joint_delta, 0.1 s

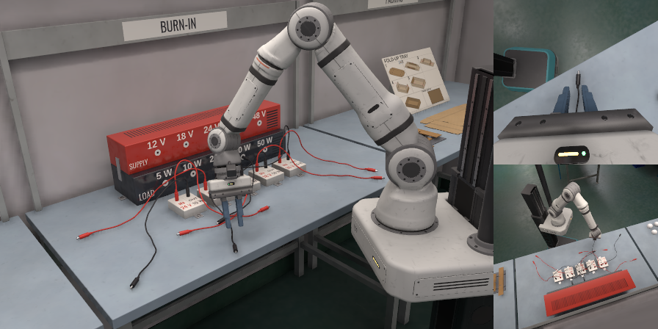R joints 21 32 116 27 46 -141, 491 -90 70, -5 37 -93, 99 16 1, 23. Torso joints 484. Base. Camera 547 1020 708, -8 -92 -39, -99 10 -4

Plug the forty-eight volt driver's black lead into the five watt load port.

R489519519546451516500 B500500500
